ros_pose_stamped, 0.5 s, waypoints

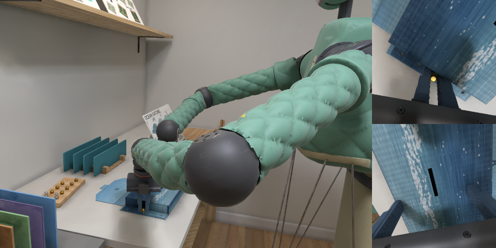R 630 98 51, 3 0 -100, 100 -6 3, 109. L 660 246 22, 3 -8 -100, -95 -31 0, 13. Base. Camera 358 1085 517, 19 -96 -22, -98 -21 5
right_pose: {position: {x: 0.6300, y: 0.0979, z: 0.0513}, orientation: {x: 0.729, y: 0.685, z: 0.010, w: 0.009}}
right_gripper: {position: 0.1094}
left_pose: {position: {x: 0.6601, y: 0.2456, z: 0.0215}, orientation: {x: 0.808, y: -0.587, z: 0.037, w: 0.025}}
left_gripper: {position: 0.0126}
base: {forward: 0.0000, left: 0.0000, turn_left: 0.000}

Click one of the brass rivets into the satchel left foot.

right_pose: {position: {x: 0.6305, y: 0.0979, z: 0.0462}, orientation: {x: 0.729, y: 0.684, z: 0.016, w: 0.015}}
right_gripper: {position: 0.1095}
left_pose: {position: {x: 0.6569, y: 0.2451, z: 0.0239}, orientation: {x: 0.808, y: -0.587, z: 0.038, w: 0.027}}
left_gripper: {position: 0.0005}
base: {forward: 0.0000, left: -0.0001, turn_left: 0.000}
